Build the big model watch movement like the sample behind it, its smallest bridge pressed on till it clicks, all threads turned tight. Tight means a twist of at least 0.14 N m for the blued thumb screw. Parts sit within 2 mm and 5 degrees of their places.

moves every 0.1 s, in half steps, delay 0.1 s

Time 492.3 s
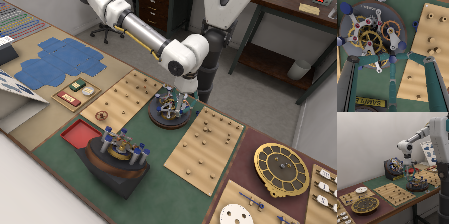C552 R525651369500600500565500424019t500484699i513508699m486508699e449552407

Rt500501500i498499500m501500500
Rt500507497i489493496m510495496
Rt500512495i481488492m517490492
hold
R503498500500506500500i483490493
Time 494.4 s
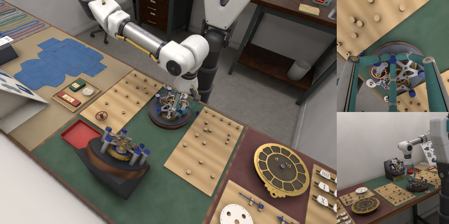C552 R525651369501600500403501524014t500486698i511507699m488507699e448566413

R503498500500646500500
R503500500500646500500
R503500500500644500500
R503498500500644500500
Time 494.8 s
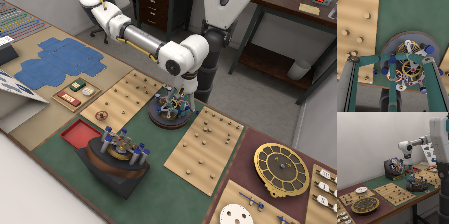C552 R525651370500600500448500586014t500486698i511507699m488507699e449572415

R503498500500644500500
R503498500501646502500
R503498500501646502500
R503498500501646502500
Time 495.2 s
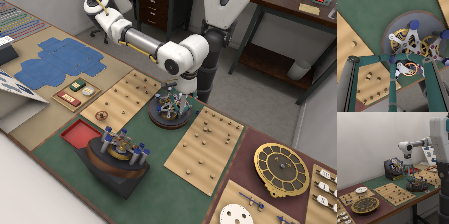C552 R525651370500600500523500597014t500486698i511507699m488507699e450578418

R503498500498646501500
R503498500498646501500
R503498500500646500500
R503500500500640500500t500512496i482490492m517489493
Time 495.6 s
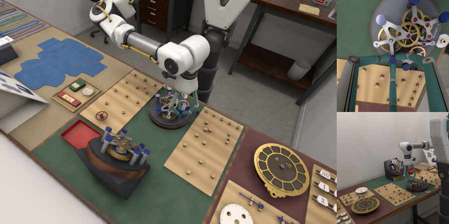C552 R525651370500600500585500553014t500486698i511507699m488507699e453585421

R503500500500610500500t500504499i494497498m506496498
R503498500500576500500t500499500i500501500m499500500
R503498500500542500500t500499500i501501500m499501500
Rt500498500i501501500m498501500
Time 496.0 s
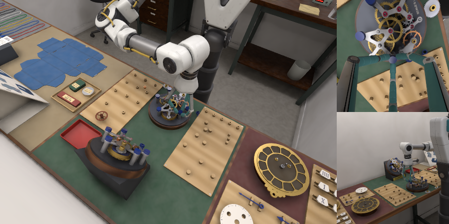C552 R525651370500600500600500498017t500485699i513507699m487508699e455591424

Rt500498500i501501500
hold
Rm499500500
Ri502501500m498501500
R503498500501494502500t500499500
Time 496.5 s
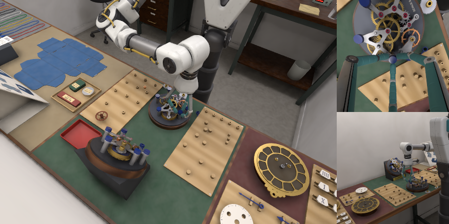C552 R525651369501600500600499492021t500483699i514508700m485508699e456592424

R503498500501456502500t500499501i502501500
R503496500498414501500t500499501
R503496500498380501500t500499501m499500500
R501496502500364500500t500499500
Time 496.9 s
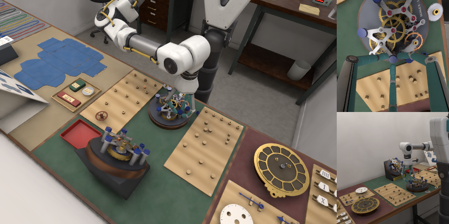C552 R525651369500600500598500518025t500481700i516509700m484509699e455590423

R501496502500358500500
R503496500500356500500
R503496500500356500500
R503496500500356500500
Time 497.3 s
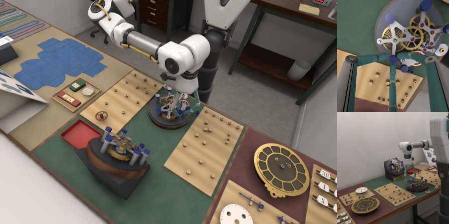C552 R525651369500600500559500581026t500481699i516510700m483509699e452583420

R501496502500356500500
R501498502500356500500
R501498502500356500500
R503498500500354500500
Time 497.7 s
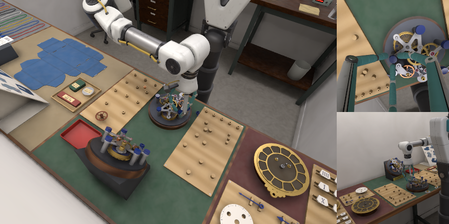C552 R525651369500600500486500599026t500481699i516510700m483509699e450576417

R503498500500354500500
R503498500500354500500
R503498500500356500500
R504498502500356500500
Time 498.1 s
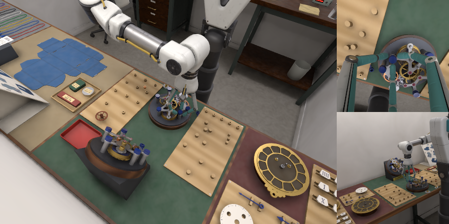C552 R524651369500600500420500560026t500481699i516510700m483509699e449570415

R503498500500356500500
R504498502500354500500
R503498500500354500500
R503498500500354500500
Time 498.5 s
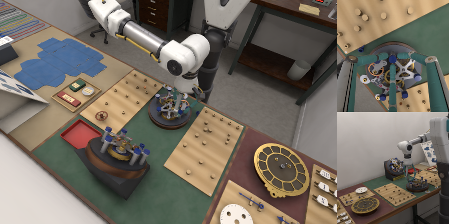C552 R525651369500600500401500487026t500481699i516510700m483509699e448565413

R503498500500356500500
R503498500500356500500
R503498500500356500500
R501500502500354500500
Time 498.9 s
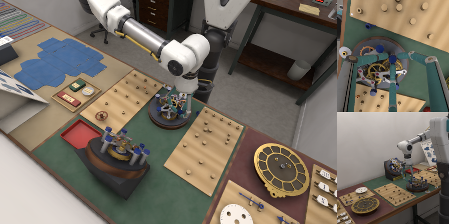C552 R525651369500600500439500421026t500481699i516510700m483509699e448560410

R503500500500354500500e500466490
R501500502500354500500
R503500500500356500500
R504500502500360500500t500503500i497498500m502499500
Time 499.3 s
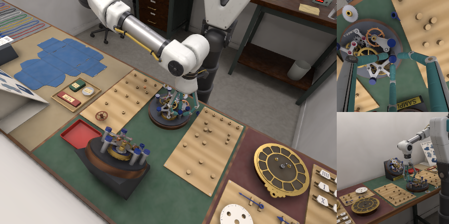C552 R524651369500600500513500401026t500481699i516510700m483509699e449555409

R503500500500388500500t500505500i495497500m504498500
R503500500500422500500t500505500
R503500500500458500500t500505500i495497500m504498500
Rt500500499i500500499m504498500
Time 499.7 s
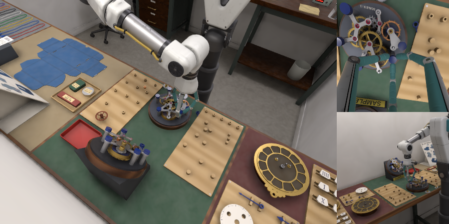C552 R525651369500600500565500424018t500484700i513508700m486508699e449552407

Rt500502499i498498499m501500500
Rt500509497i489493495m509495496
Rt500515495i481489492m516491493
Ri482489492m516491493
R503498500500506500500i482489493
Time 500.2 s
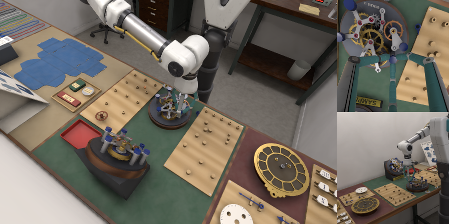C552 R525651369500600500569500427015t500486699i512508699m488507699e449551407

R503498500500542500500
R503498500501584502500m516491494
R503498500501620502500
R503498500500636500500
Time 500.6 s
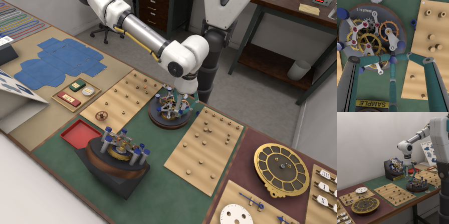C552 R525651369500600500549500413015t500487699i512507699m488507699e449552408

R503498500498642501500
R503498500498644501500
R503498500500646500500
R503498500500646500500
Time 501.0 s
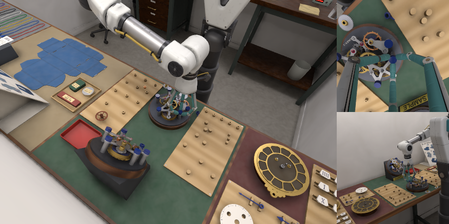C552 R525651369500600500475500403015t500486699i512507699m488507699e449556409

R503498500500646500500
R503498500500646500500
R503498500500646500500
R503496500500644500500
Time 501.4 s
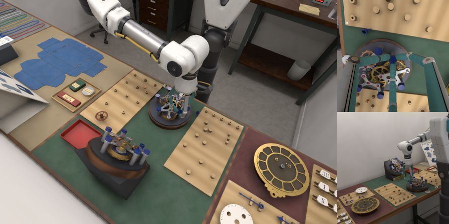C552 R525651369500600500414500449015t500486699i512507699m488507699e448561411

R503498500500644500500e498526514
R503498500500644500500
R503498500500646500500
R503498500500646500500
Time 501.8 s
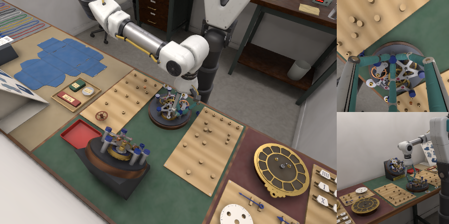C552 R525651369501600500403501524015t500486699i512507699m488507699e448566413

R503496500501646502500
R503498500501646502500
R503498500501646502500
R503496500500646500500
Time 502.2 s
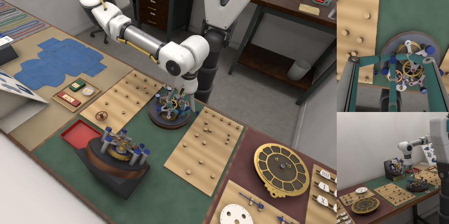C552 R525651370500600500448500585015t500487699i512507699m488507699e449572415

R503498500498644501500
R503498500500644500500
R503496500500644500500
R503496500500646500500t500512497i482488493m517490493
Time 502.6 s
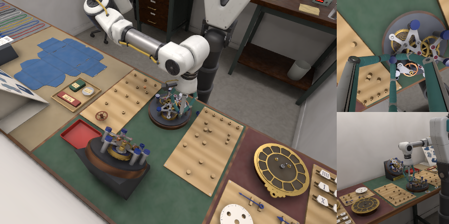C552 R525651370500600500523500597015t500487699i512507699m488507699e450578418

R503496500500646500500
R503498500501646502500
R503498500501646502500
R503498500501640502500t500509497i486492494m512492495
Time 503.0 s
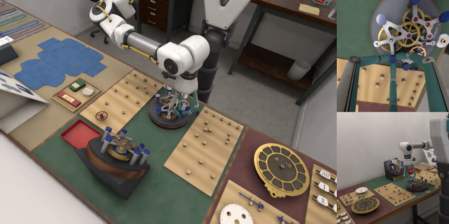C552 R525651369500600500585500553015t500486699i512507700m489507699e453585421

R501498502498612501500t500503499i495497498m504497498
R501498502498576501500t500499500i500501500m499500500
R501498502500542500500t500499500i501501500m499501500
R503498500500520500500t500498500i501501500m498500500
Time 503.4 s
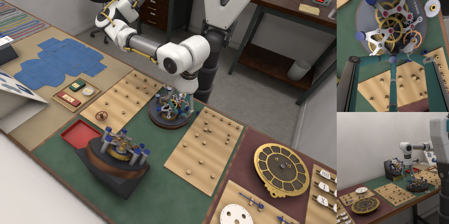C552 R525651369500600500600500497018t500485699i514508700m488508699e455591424

R503498500t500498500i502501500m498501500
Rt500497500i503502500m497501500
hold
Rt500498500
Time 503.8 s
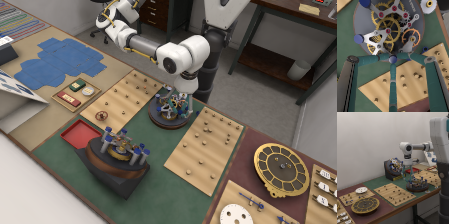C552 R525651369500600500600500492024t500482700i516509700m485510699e456592424

R503498500500492500500m499500500
R503498500500456500500
R503496500500414500500m499500500
R503496500500382500500
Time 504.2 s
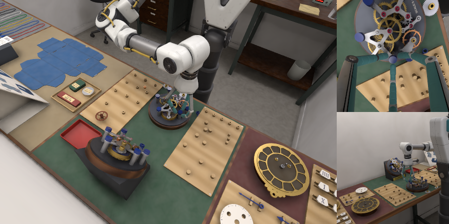C552 R525651369500600500600500503026t500481700i517510700m484510699e456591424

R504496502500364500500
R503496500500358500500
R503496500500356500500
R501496502500356500500
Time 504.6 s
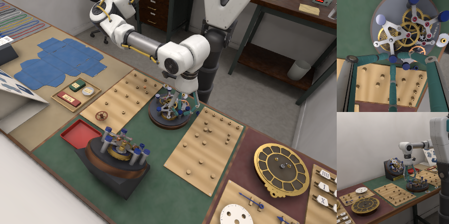C552 R525651369500600500574500567026t500481700i517510700m483510699e453585421

R501496502500356500500
R501496502500356500500
R503496500500354500500
R503498500500354500500
